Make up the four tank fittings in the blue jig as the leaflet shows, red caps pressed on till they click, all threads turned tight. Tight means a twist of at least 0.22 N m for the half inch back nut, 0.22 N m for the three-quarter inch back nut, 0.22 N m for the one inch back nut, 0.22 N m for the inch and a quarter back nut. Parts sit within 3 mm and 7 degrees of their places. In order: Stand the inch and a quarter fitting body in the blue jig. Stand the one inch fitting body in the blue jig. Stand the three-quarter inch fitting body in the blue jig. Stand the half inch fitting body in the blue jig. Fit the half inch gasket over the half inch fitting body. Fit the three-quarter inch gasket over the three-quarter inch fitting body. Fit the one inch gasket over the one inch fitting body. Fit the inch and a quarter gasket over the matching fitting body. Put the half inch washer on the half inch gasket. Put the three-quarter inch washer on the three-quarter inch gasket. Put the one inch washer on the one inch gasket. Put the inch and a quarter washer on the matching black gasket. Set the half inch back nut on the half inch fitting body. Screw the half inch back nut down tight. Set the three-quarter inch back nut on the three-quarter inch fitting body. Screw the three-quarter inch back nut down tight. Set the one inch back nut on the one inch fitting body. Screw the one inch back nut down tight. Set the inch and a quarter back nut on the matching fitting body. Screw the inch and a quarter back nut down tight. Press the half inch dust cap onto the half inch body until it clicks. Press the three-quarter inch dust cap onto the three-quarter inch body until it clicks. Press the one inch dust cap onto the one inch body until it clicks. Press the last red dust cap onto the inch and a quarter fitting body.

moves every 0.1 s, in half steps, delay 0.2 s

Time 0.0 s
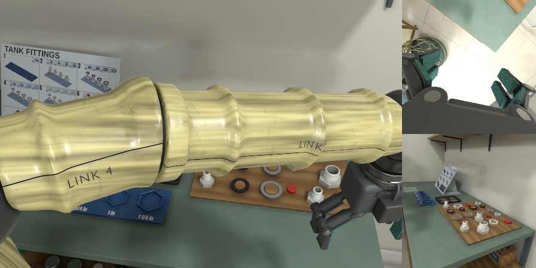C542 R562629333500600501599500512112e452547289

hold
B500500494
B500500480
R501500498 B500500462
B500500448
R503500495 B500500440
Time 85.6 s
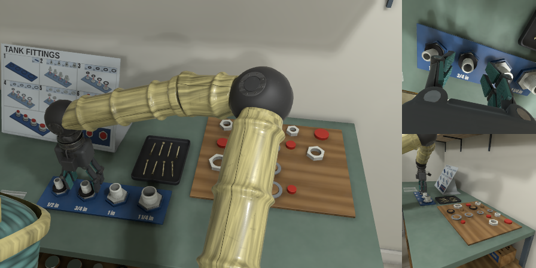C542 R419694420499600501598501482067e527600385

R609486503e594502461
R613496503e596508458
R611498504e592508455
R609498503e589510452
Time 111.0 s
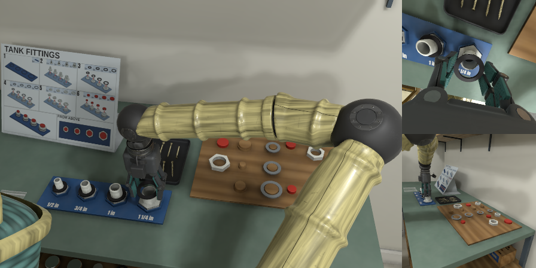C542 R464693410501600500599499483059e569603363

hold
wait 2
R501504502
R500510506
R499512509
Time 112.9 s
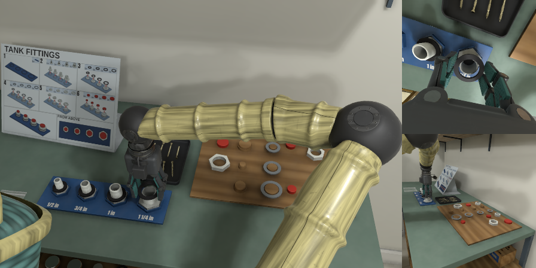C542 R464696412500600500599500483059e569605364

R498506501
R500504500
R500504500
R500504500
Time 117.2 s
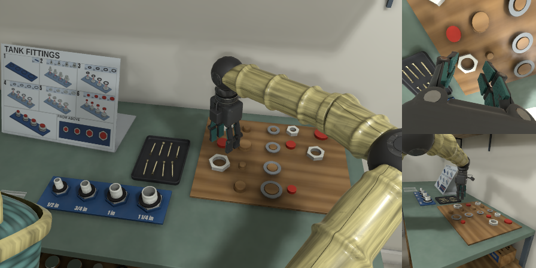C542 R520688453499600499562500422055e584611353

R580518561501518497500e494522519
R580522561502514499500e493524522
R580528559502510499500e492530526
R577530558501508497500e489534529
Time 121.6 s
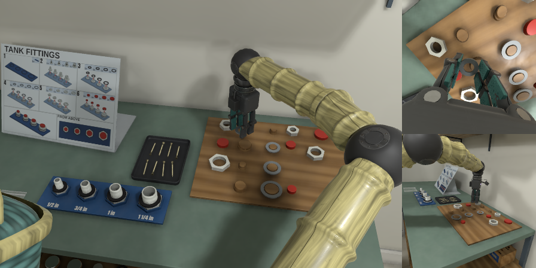C542 R530695471501600500558500419037e578617363

R395496460499482503500e475484515
R395496460499482503500e472484516
R394496463500484500500e467484520
R394496463500484500500e463486521
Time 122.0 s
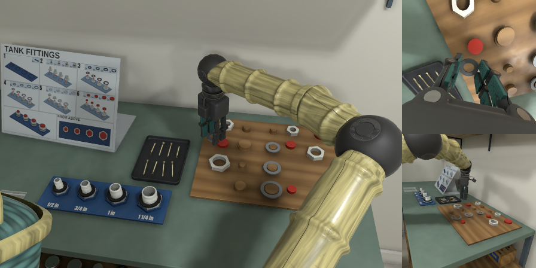C542 R507694463501600500569500428037e573613366

R395494460498482501500e461486522
R395494460499482503500e458488525
R396496462501482502500e456488526
R396496462500482500500e450488528
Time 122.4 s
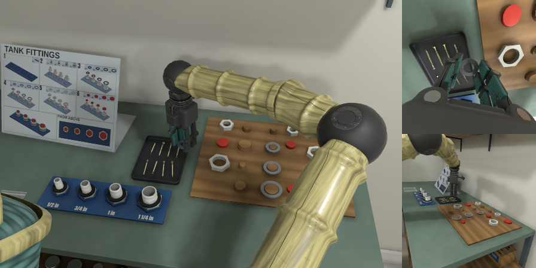C542 R484693455501600500578499437037e565610370

R396496462498482501500e446488527
R395496460498482501500e443488526
R396496462501484502500e441490527
R396494462501484502500e440490527
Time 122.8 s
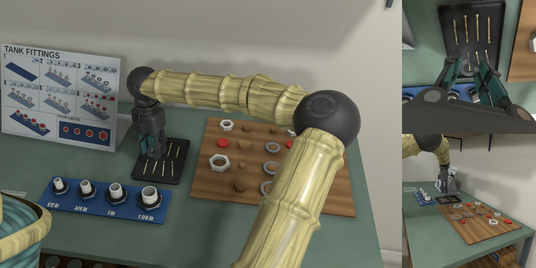C542 R462692447501600500586499448037e554607376

R395496460500482500500e435492527
R395498460500482500500e431494526
R396498462500482500500e428496525
R396496462499482503500e426496524
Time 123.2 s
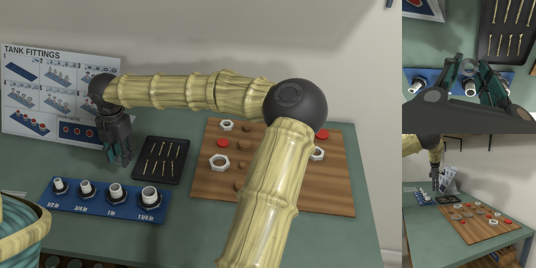C542 R439691438501600500592499460037e540604382

R396498462499482503500e425498522
R398500461501484502500e422500520
R407502464500484500500e428502518
R420504470500486500500e436504516
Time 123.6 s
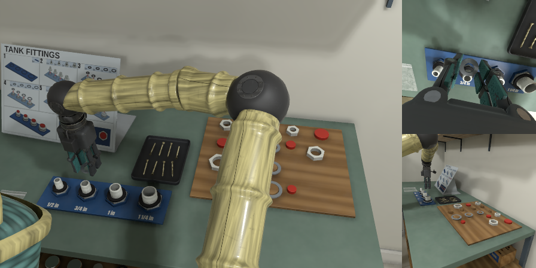C542 R416691430500600500596500473037e524603387

R445510481501492502500
R470514487501496502500
R489508493
R497502499
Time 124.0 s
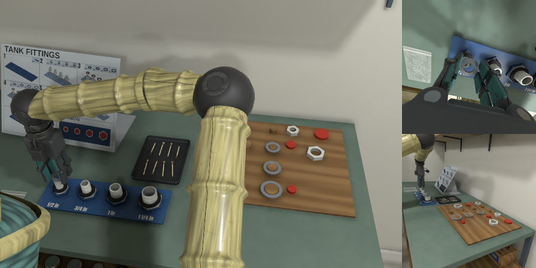C542 R399692424501600500598499482037e510604390

hold
hold
hold
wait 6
R502500499
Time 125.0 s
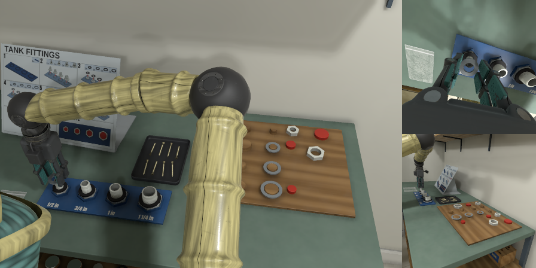C542 R397693423500600500598500483037e509604390

hold
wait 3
R500500500500498500500
hold
hold
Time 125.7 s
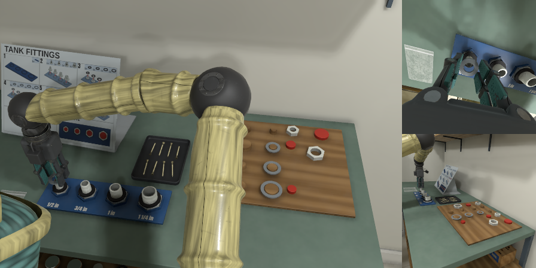C542 R398693423500600500598500483037e509604390

hold
R500504500
R499506503
R499508503
R499506503
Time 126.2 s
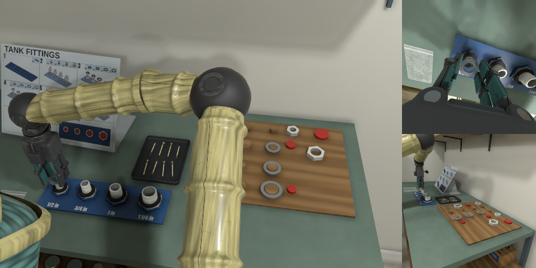C542 R398693423500600500599500483037e509604390

R499506503
R499506504
R501508502
R500508500
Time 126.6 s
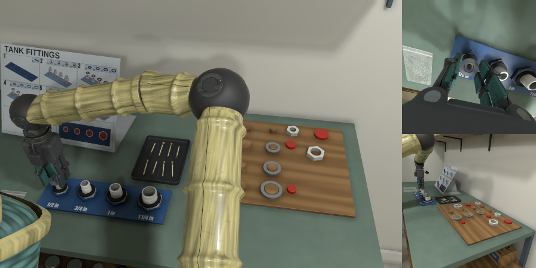C542 R397695424500600500599500483037e508605391

R499508498e501510504
R500508500
R500510500
R500510500
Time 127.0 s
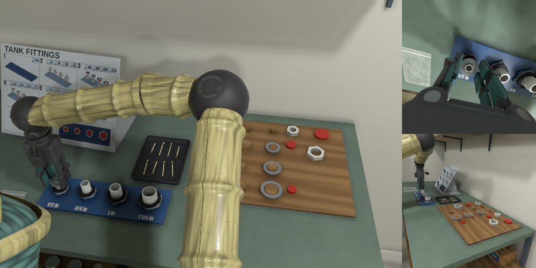C542 R397697424500600500599500483037e508606391

R497510499
R500508500
R500508500
R500510500
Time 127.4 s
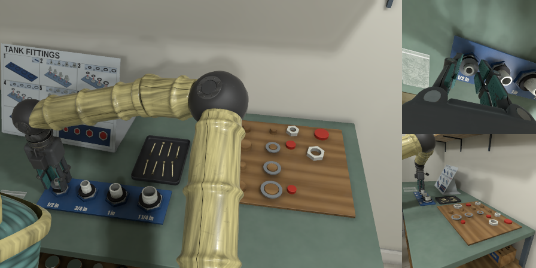C542 R397699424500600500599500483037e508607392

R500510500
R500510500500500500514
hold
hold
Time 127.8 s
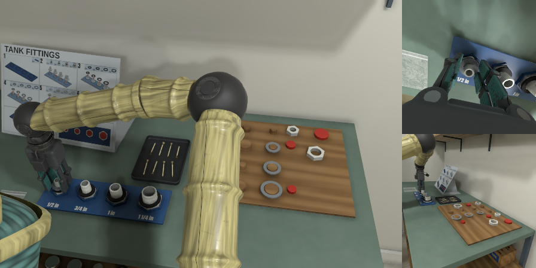C542 R397701424500600500599500483037e508608392

hold
hold
hold
R500488500
R502474499500500500509e505492496
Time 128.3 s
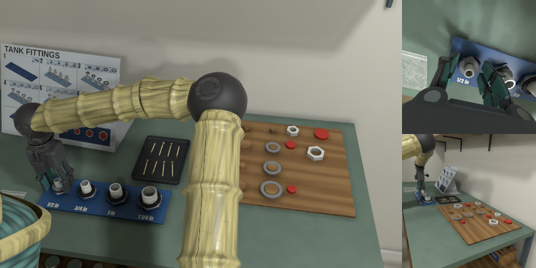C542 R397702424500600500599500483051e508608392

R509452501e514484491
R523440505500502500500e525476485
R553450511500506500500e549478481
R582470518500510500500e571486480
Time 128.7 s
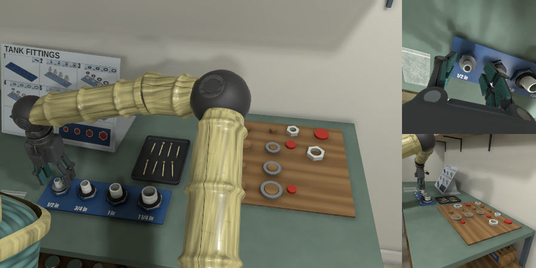C542 R399694425500600500599500483060e509606391

R600488527500512500500e583494478
R605496527500512500500e585500477
R603498524499512498500e582500474
R603498524499512498500e579502473
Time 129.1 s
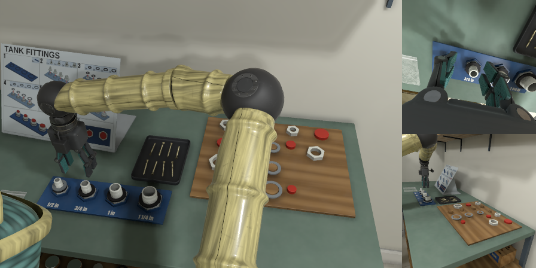C542 R417689429500600500597500476060e523603387

R606498525499512498500e579504471
R606498525500512500500e576506468
R604498525500512500500e573506466
R604500525499512498500e569508466
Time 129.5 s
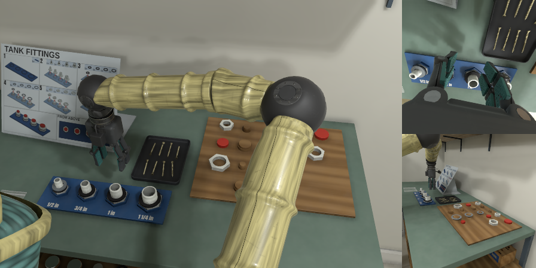C542 R440688434500600500594500467060e541603381

R604498525499512498500e566508465
R603500524499514498500e564510465
R604498525500512500500e562510464
R604498525500512500500e557512463
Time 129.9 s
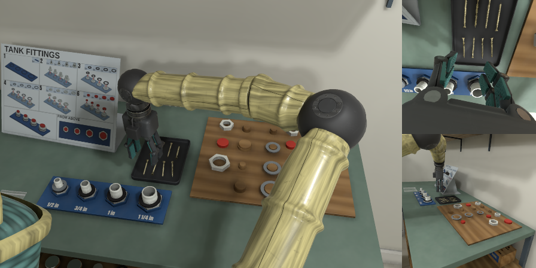C542 R463688440500600500591500459060e557605373

R604498525499512498500e553514465
R602496526501512497500e550512466
R602498526502512499500e547512465
R604500525500512500500e545514465
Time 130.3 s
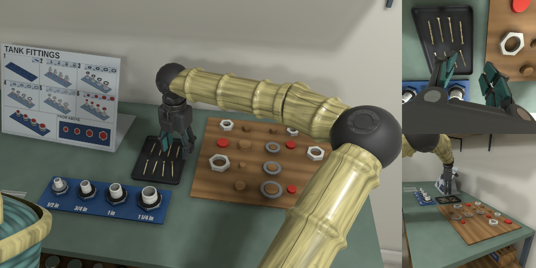C542 R486688445500600500587500450060e570608365

R606500525499512498500e540516469
R603504524499512498500e536516471
R602508526501510497500e533518474
R602512526502508499500e532520476
